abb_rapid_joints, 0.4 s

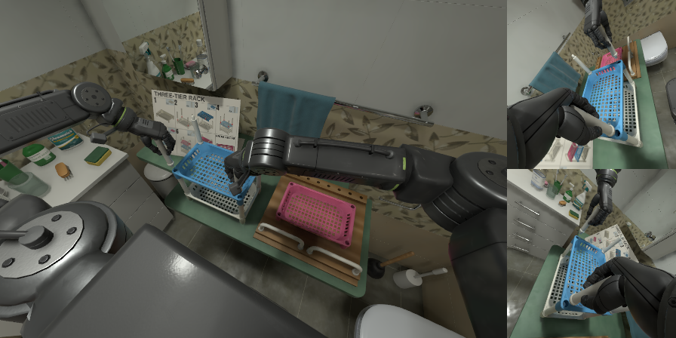R joints 87 -2 -93 104 62 -59 44, 350 213 295, 0 0 -100, 36 93 0, 10, tips 13 28 104, 20 50 105, 5 52 105, -9 36 47, -18 35 43. L joints 82 111 -90 110 122 -60 -60, 333 464 296, 0 0 -100, -67 74 0, 10, tips 12 -28 104, 19 -51 105, 5 -51 105, -9 -36 47, -18 -35 43. Torso joints 843. Base. Head 28 52. Camera 119 39 707, 54 29 -79, 48 -88 0
T_ROB_R: MoveAbsJ [87.0,-1.5,-93.1,103.9,61.7,-59.1,43.9], vmax, fine, tool0;
T_ROB_R: g_MoveTo 10.3;
T_ROB_R: Set_thumb [12.6,27.9,104.1];
T_ROB_R: Set_index [19.9,49.5,105.2];
T_ROB_R: Set_middle [5.4,52.0,105.1];
T_ROB_R: Set_ring [-8.9,35.7,46.8];
T_ROB_R: Set_little [-18.3,35.0,42.5];
T_ROB_L: MoveAbsJ [82.4,111.2,-90.5,110.1,121.7,-59.6,-59.8], vmax, fine, tool0;
T_ROB_L: g_MoveTo 10.3;
T_ROB_L: Set_thumb [12.5,-27.7,104.1];
T_ROB_L: Set_index [19.4,-50.5,105.1];
T_ROB_L: Set_middle [5.4,-50.5,105.0];
T_ROB_L: Set_ring [-8.5,-36.2,46.7];
T_ROB_L: Set_little [-18.1,-34.8,42.7];
Set_torso [843.5];
Set_base [0.0,0.0,0.0];
Set_head [28.4,51.7];

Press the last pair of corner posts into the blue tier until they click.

T_ROB_R: MoveAbsJ [86.9,-1.4,-93.2,103.9,61.6,-59.0,43.7], vmax, fine, tool0;
T_ROB_R: g_MoveTo 0.0;
T_ROB_R: Set_thumb [14.5,44.3,98.6];
T_ROB_R: Set_index [18.2,41.9,102.5];
T_ROB_R: Set_middle [5.2,44.0,101.1];
T_ROB_R: Set_ring [-9.1,35.9,46.5];
T_ROB_R: Set_little [-18.0,35.0,42.5];
T_ROB_L: MoveAbsJ [82.4,111.4,-90.3,110.5,121.6,-59.6,-59.5], vmax, fine, tool0;
T_ROB_L: g_MoveTo 0.0;
T_ROB_L: Set_thumb [16.2,-47.9,96.1];
T_ROB_L: Set_index [17.4,-36.8,99.4];
T_ROB_L: Set_middle [5.1,-44.1,102.4];
T_ROB_L: Set_ring [-8.9,-35.7,47.1];
T_ROB_L: Set_little [-17.5,-34.0,43.4];
